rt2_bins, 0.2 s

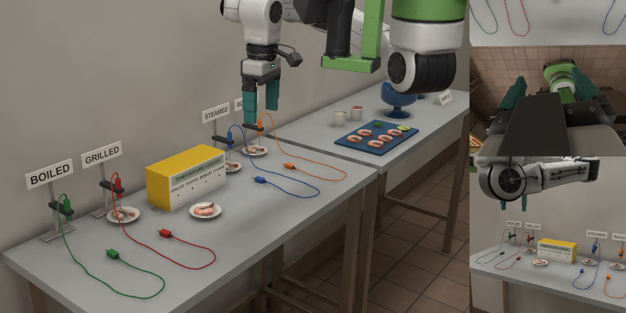R 647 106 362, 0 0 -100, 0 -100 0, 94. Base. Camera 91 1167 759, 47 -79 -39, -86 -51 -1

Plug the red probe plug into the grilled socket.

0 128 128 128 128 128 128 0 152 130 123
